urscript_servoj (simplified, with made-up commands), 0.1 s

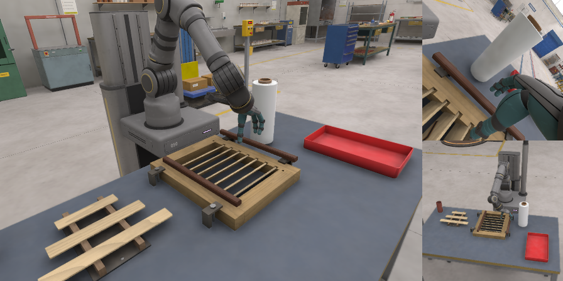R joints -5 19 -13 111 46 66 -123, 417 65 90, -1 0 -100, -1 100 0, 71, tips 12 -3 105, 21 81 106, 5 80 106. Torso joints 449. Base. Camera 859 -496 420, -66 61 -44, 69 72 -3
servoj([-0.0833, 0.3266, -0.2184, 1.9443, 0.7992, 1.1455, -2.1455])
rq_move(30)
set_thumb([0.012, -0.003, 0.105])
set_index([0.021, 0.081, 0.106])
set_middle([0.005, 0.080, 0.106])
set_torso([0.449])
set_base([0.000, 0.000, 0.0000])

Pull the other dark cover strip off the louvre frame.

servoj([0.0226, 0.3770, -0.2768, 1.8918, 0.7630, 1.2397, -2.2569])
rq_move(26)
set_thumb([0.012, -0.004, 0.105])
set_index([0.020, 0.081, 0.106])
set_middle([0.005, 0.081, 0.106])
set_base([0.000, 0.000, 0.0001])
